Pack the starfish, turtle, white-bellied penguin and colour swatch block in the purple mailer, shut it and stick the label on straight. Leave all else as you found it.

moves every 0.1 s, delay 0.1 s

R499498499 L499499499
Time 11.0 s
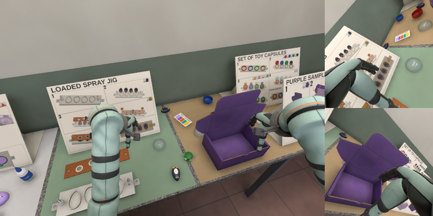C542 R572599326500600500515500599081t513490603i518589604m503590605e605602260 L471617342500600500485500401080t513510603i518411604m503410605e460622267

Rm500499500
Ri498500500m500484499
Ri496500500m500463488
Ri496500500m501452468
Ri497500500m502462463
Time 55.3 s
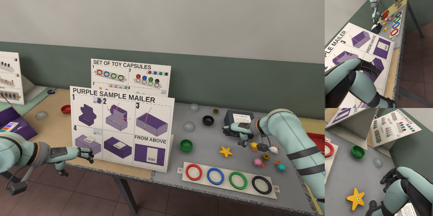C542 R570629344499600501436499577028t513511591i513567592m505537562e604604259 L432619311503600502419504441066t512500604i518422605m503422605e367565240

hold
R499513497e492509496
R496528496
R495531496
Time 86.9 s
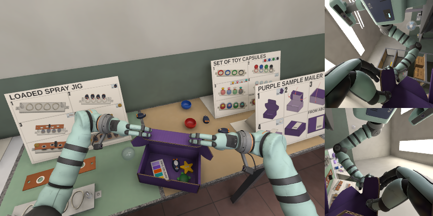C542 R526598321421546540441426468033t513516605i517561605m503562605e588619248 L486598328588546511455574550033t513484604i518438605m503438605e422619272

R505495503482500503500 L497494505482500503500
R507494503482500503500 L495494505482500503500
R509494502482500503500i501500499 L493495505482500503500
R512495502482501504500i501500500 L490495505482500503500
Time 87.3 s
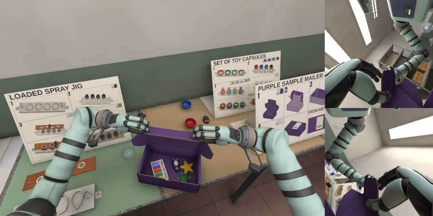C542 R528596323419552526444418491033t513516605i517562605m503562605e593616250 L484596331586551496451583528033t513484604i518438605m503438605e418616275

R515495501482501504500 L487495506483500503500
R516495501482500503500 L485495506482500503500
R515495501484500503500 L486495506483500503500
R509496500490500502500 L492496503490500502500
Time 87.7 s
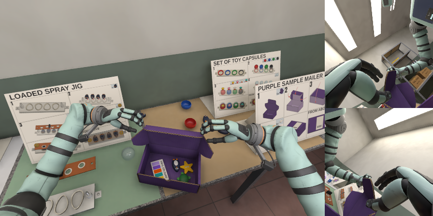C542 R535594323416553511448416515033t513516605i518562605m503562605e599613250 L478594333583552482447585504033t513484604i518438605m503438605e412612278

R503498499
L500499499
hold
R500499499t500499499i500502500m500502500 L500499499501499501500t500503500i500496500m500496500
R501501499501502497500t500493499i500508500m500508500 L501500500502498503500t500509500i500491500m500491500
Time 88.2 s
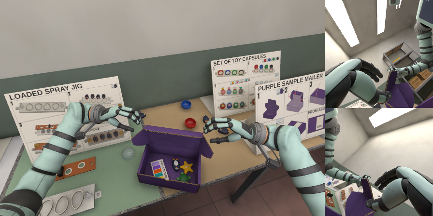C542 R536594323415553508450416520033t513516605i518562605m503562605e601611250 L477594334583552479446584499033t513484604i518438605m503438605e410610279

R501502500502504494500t500487500i500513500m500513500 L501502502504497505500t500514500i500486500m500486500
R502503500503505492500t500486500i500514500m500513500 L501503502505497506500t500513500i500488500m500488500e501500501
R502503500503505492500m500509500 L501502502505497506500
R502503500502505493500 L501502502505497506500
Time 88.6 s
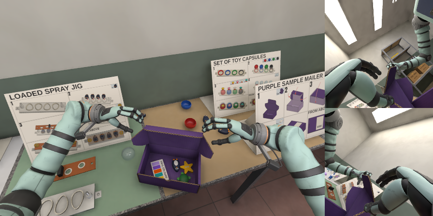C542 R537596324420559514444420520054t512506605i518573606m503573605e603611249 L477596335580559484441581501057t513495604i518426605m503426605e410610278

R501503500502505493500 L501503502505496506500
R501503500502504493500 L501504501504496506500
R500505500502504494500 L502505500504497506500
R496508500501503496500 L505508498
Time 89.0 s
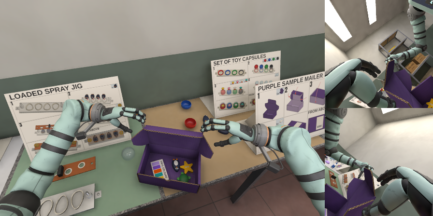C542 R538598325429567521437425522064t512501604i518578605m503577605e605610247 L477598337574567493433575503063t513499604i518423605m503423605e409610278

R492510499500501498500 L508511496501499501500
R489509499 L510509495
R487506499500500499500 L512505494
R485503498 L513502493
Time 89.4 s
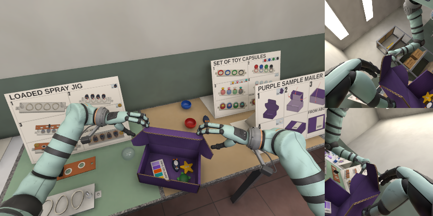C542 R535602325432569524435428523064t512501604i518578605m503577605e603611247 L481602336572569496431572504064t513499604i518423605m503423605e411612276

R485500498i500499500 L513500492
R486500497 L512500492
R487501494 L509501491
R491503491i500499500 L505503488
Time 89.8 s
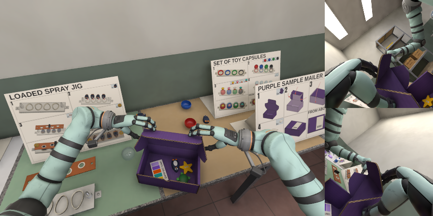C542 R529604324432570524434428523066t512500604i518578605m503577605e601613248 L486604333572569496431572504065t513500604i518423605m503423605e413614275

R494505488t501502500i500498500 L501504486t500498500
R495505486t501503500 L499505486t501497501
R496505485 L498505485
R497506485t502503501 L497506484
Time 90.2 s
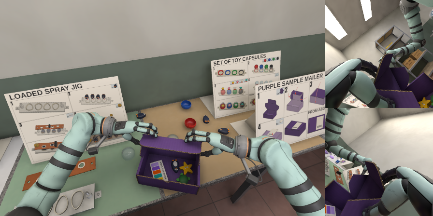C542 R526606320432570524434428523065t512500604i518578605m503577605e600615244 L487606328572569496431572504065t512500604i518423605m503423605e413616270

R497508485 L497507485e500506486
R498510484 L497509485e501506485
R498511484 L496511485t502497500e499505484
R499511485t502502500i500497501 L495511485e498505484
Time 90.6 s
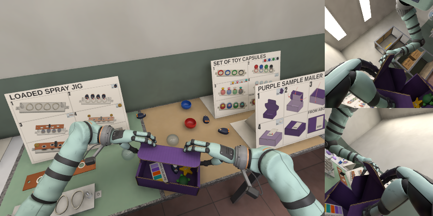C542 R525610313432570524434428523065t512501605i518579605m503577605e600617237 L486610321572569496431572504064t512499605i518422605m503423605e412619263

R500512485i500496501 L494512486t502498500i500501501
R502513485e495506481 L493512487t502499500
R503512486 L493511488
R502507491t501500500i500496500 L496506492t500501500i500501500
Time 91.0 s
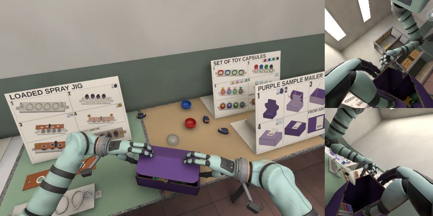C542 R525615307432570524434428523064t513502605i518578605m503579605e598619229 L483615316572569496431572503062t513497605i518422605m503423605e411621256

Rt499499500m500498500 L499501497t499502500
hold
hold
Rm500497500
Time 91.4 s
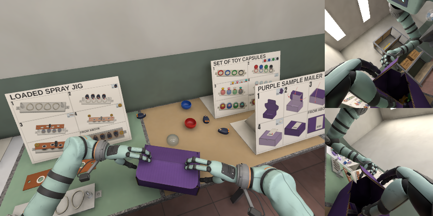C542 R525617305432570524434428523063t513502605i518577605m503579605e598620227 L482617314572569496431572504063t513499605i518423605m503423605e410621254

Rt500499500
R501496498500500499500t500505500i500499500m500499500 L497495498t500495500i500505500m500506500
R503492496499500497500t500504500m500501500 L491489496t500489500i500511500m500511500
R502489496496501493500t500504500m500501500 L489486497501499502500t500489500i500511500m500512500
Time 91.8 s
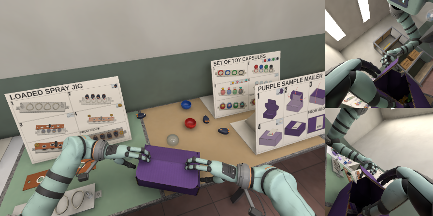C542 R526617305433571523433429523061t513503605i518576605m503578605e598620227 L481616313572569496431572504059t513497605i518425605m503425605e410621253

R499490499493504489500t500503500i500496500m500498500 L492487502501500504500t500489500i500511500m500510500
R497492501492506486500t500505500i500494500m500496500 L497491510501502506500t500497500i500505500m500505500
R496493502492507485500t500506500i500494500m500495500 L503495518501504509500t499497500i500504500m500503500
R496494503492507485500t500506500i499495500m500495500e508487527 L506498524501506512500t499497500
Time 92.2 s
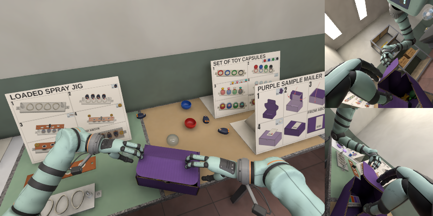C542 R526613305449584519424445535055t513508605i518573605m503577605e606614233 L478612317567574496426567506038t513487605i518436606m503436605e405618258

R497494503491507485500t500505500i499495500m500495500e504487531 L508500527502506514500t500493499i500506499m500503499
R497494502491507485500t499497500i500501500m500495500e503485534 L509500527503505514500t500499500i500501500m500501500
R496493501491507485500e501482536 L510499525503506513500t500499500
R496493501491507485500i500503500m500499500e499479539 L510501524502505512500
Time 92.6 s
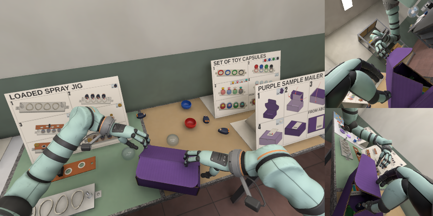C542 R525611305471595512418469549047t513511605i518570605m503572605e608608246 L481613328550587492415550515031t513483604i518440605m503438605e406609276

R497494502492507485500i500502500e497476540 L510503522502504510500
R496494502492507485500t500499500e494475540 L512506520502503508500
R495494502491507485500i499501500e491473539 L514510518502502506500
R494495502492508487500 L515513515501501504500
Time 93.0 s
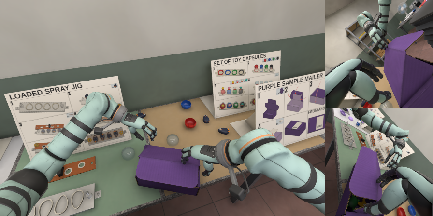C542 R524609306495600501420495560051t512508605i518572605m503571605e607598263 L486616338536593491410537522032t513483605i518438606m503438605e412603289

R492495501493511490500 L516515513501501502500
R489496500494514493500 L516517511501500501500
R486497500495516495500i500500501 L515517508
R485498500496517497500 L514516504
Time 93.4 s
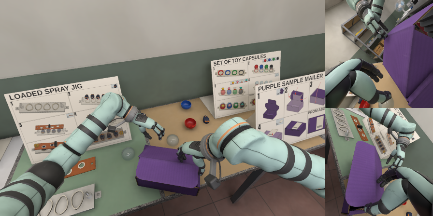C542 R520608307508599490433513573052t512507605i517573605m503571605e601587277 L493624344533594491409535523032t513483605i518438606m503438605e421602294

R484498499497517498500 L511516502
R484499499497518498500i501499500 L509515499
R484500501498518498500i501498500 L509514496
R483501502500518499500e478493514 L507514495
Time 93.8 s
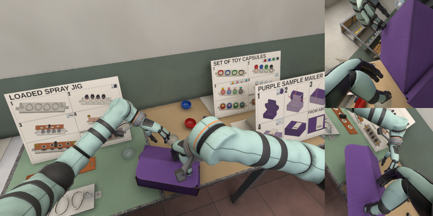C542 R513609307509598483456519588052t512507605i517573606m503571605e593580286 L498632345533594491409535523032t513483605i518438606m503438605e427604294

R483503502501518501500 L506512494
R483504502502518501500i501499499 L504508493
R482504503502518501500 L502503491
R486505502506514501500 L500500492
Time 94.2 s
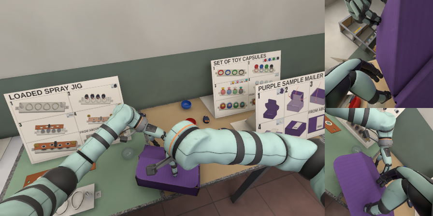C542 R505610309504598483483518597051t512507605i518571605m503571605e583576292 L500637342533594492409534523032t513483605i518438606m503438605e429607292

R494505499512507501500
R500504497516501502500 L500499498
R502505497517499502500
R502507499517500502500t501500500
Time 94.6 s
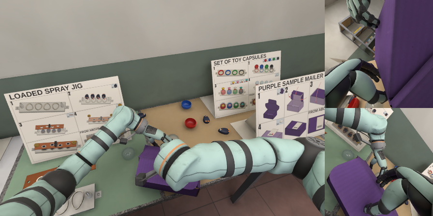C542 R503613309500600501492499600052t512507605i518571605m503571605e579577293 L500637341534594492409535523033t513483605i518438606m503438605e428608291

R502509502515500502500
R502509505512500501500t501501500 Li500499500
R502509508507500500500t501503500
R502509510501499500500
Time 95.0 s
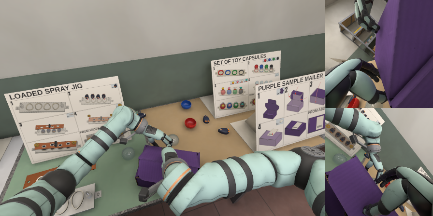C542 R503617312498598521492479598055t513504604i518571605m503571605e580582291 L500637341534594492409535523033t513483605i517438606m503438605e428608291

R503508512495500500500t501505500
R503508511t501506500
R502508507500500500500t500507500 Li501499500
R502510501506499500500t500508500
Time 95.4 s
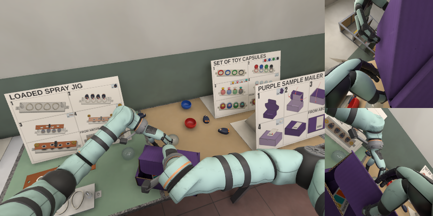C542 R504621316498599516492484598055t513503604i518571605m503571605e581581290 L500637341533594492409535523033t513483605i517438605m503438605e428608291

R501511497512500501500t500508500 Li501499499
R501512494515500501500t499508500
R501512493516500501500t499508500i499500501
R501510495513500501500
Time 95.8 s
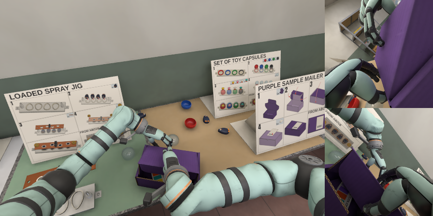C542 R504625315497594534492466594053t513506604i518572605m503571605e581587288 L500637341533594492409534523032t513483605i517438604m503438605e428608291

Li501499501
hold
Rt500505501i500498500
hold
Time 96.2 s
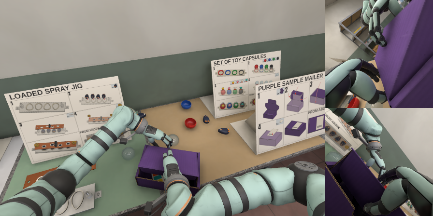C542 R504627315496591541493458591052t513508604i518573606m503572605e581590286 L500637341533594492409534522033t513483605i518438605m503438605e428608291

Ri500497500
R501500500498500499500t499498501i499503500m500506500
R500498499494500499500t499491500i499511500m500513500 Li501499500
R500497498491500499500t499486499i499513500m500516500e500493504
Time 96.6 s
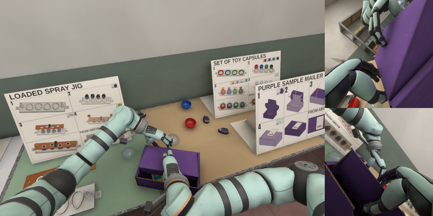C542 R504627315497592539493461592056t513506605i517574606m503574605e581590286 L500637341533594492409535522033t513483605i518438605m503438605e428608291

R500496497490500499500t499487498i500513498m500509500
R500496497491500499500t499490498i501504500
R500496497491500499500t499494498i501500500
R500497496492499499500t500499500
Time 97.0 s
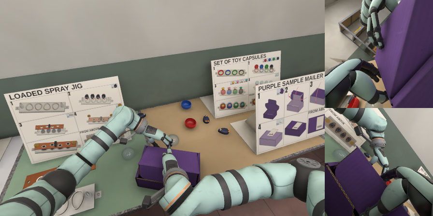C542 R504626313498597526492474596081t512491603i517588605m503586605e581589287 L500637341533594492409535523033t513483605i518437605m503438605e428608290

R500499495494499499500t500502501i500498501
R500500495494500500500i500497501m500499500 Li499500500
R500500495494500500500t501503501m500498500 Li499501500
R500503494493500499500i500494502m500496501
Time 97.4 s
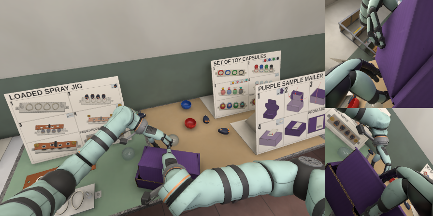C542 R504626312499599516492484598081t512492604i517589604m503588605e581588287 L500637341533594492409534523033t513483605i518437605m503438605e428608291

R500507494491500499500i501493502
R500505495492500500500m500496501e500497502
R500499495496500500500i500494502m500495501
R499494490i500495501m500495500
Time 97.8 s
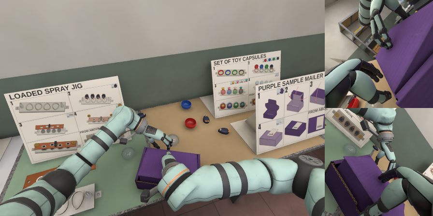C542 R503627310499600506492494599080t513493604i518585605m503587605e581587288 L500637341533594492409534523033t513483605i518438605m503438605e428608290

R497490482498500500500
R496492478m500500499
R496498478499500499500i500502500m500502500
R497506483499500499500i500504499m500503500
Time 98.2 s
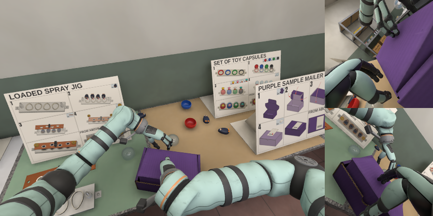C542 R502625302499600504491495600076t513493604i518581606m503583605e579588288 L500637341533594492409534523033t513483605i518438605m503438605e428608291

R499513490i500503499
R500514496
R500511498
R501507498
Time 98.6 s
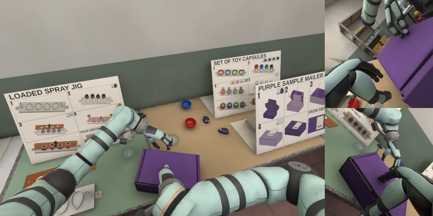C542 R501630299500600504492496600079t513493604i518584606m503586605e577592286 L500637341533594492409534523033t513483605i518438605m503438605e428608291

Ri500503499
Ri500504498m500498501
hold
Ri500504498
R501496499i500505497m500497501 L500494502
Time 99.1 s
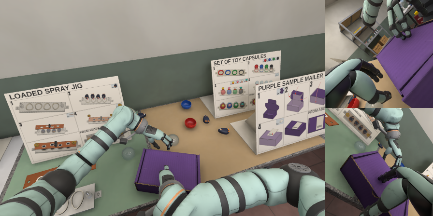C542 R502631299500600504492496600080t513493604i518584606m503587605e577592286 L500637341533594492409534523033t513483605i518438605m503438605e428608291

R503490499501500500500i500503499 L500486508
R509490501506500501500i500502499m500499500 L495478509
R518497502512501501500e518496496 L489470505
R524503502516501501500m500501499 L484468501500499501500
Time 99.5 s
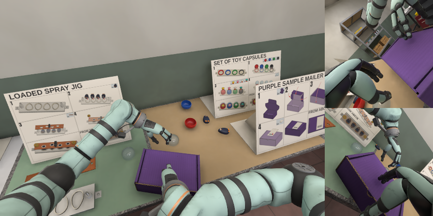C542 R505628299499599511492489599078t513493604i517584606m503585606e579592285 L498630344533594492409534523033t513483605i518438605m503438605e428605293

R526506503517501501500 L479473497500496502500e481495498
R524506504515501501500m500501500 L475480492499492502500
R518504508511501501500 L472488488499488503500
R510502511507500500500 L469494485498485505500
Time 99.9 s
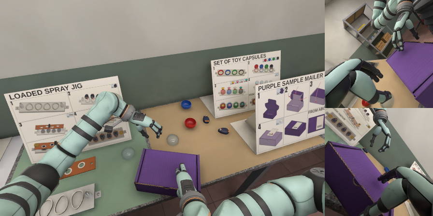C542 R515631303498594533494466594078t513493604i517582606m503586605e589591282 L488620343531595495406531514033t513483605i518438605m503438605e418603292

R504500514503500500500e503486507 L468497483498484505500
R501499515e500485509 L467498482498484505500
R501499514e499487507 L468498482498484505500
R501499515t500501500e500488506 L468498482498484506500
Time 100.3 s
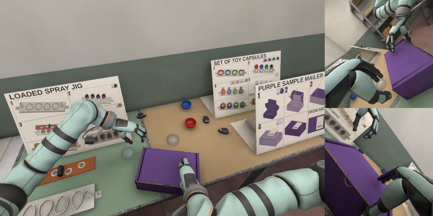C542 R517632309498593537494462592079t513492604i517582606m503586605e592586284 L473619336524597499404524489033t513483605i518438605m503438605e403604281

R501499515e499489506 L468498482498483506500
R501498514e499490506 L468498482498483506500
R500498514e499490505 L468498482498484506500
R501493508e500492503 L469498483499484505500
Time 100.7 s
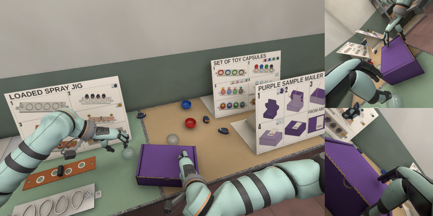C542 R517632316498593537494463593079t513492604i517582606m503586605e591581287 L458619328515599502408515463033t513483605i518438605m503438605e390601267

R502484494e504495500 L469499483499483506500
R506475487e508495498 L468499482498483506500e484490469
R511469488e512491497 L468498482498484506500e486490469
R520473494502502500500e518488495 L476498486499487505500
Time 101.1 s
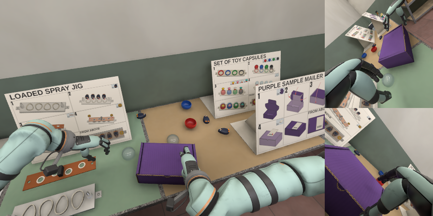C542 R519624314498593537494463593078t513493604i517582606m503586605e593579287 L444619321506600503420507440033t513483605i518438605m503438605e382597252

R533484503504504500500e527484490 L490498494
R542493510506504500500e534481484 L499499499
R547499513506505499500e534480481
R550500513506505499500e533479478
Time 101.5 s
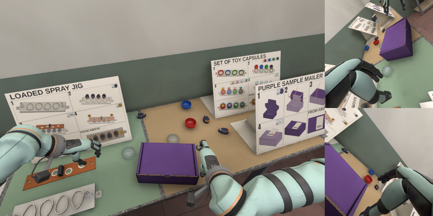C542 R534618317500590544498456590078t513493604i517582606m503586605e605571282 L439619319503600503425504434033t513483605i518438605m503438605e379595246

R550499510505504500500e532477474
R550497507504504500500e531476471
R551496505504503499500e528475469
R552496503503502499500e525474467
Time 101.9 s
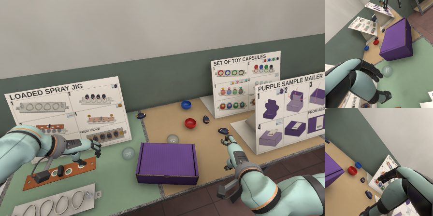C542 R556618322503587550504450587078t513493604i517582606m503586605e619561271 L439619319503600503425504434033t513483605i518438605m503438605e379595246

R552495502503502500500e522474465
R552494502503503500500
R552494502
R552494502502502500500
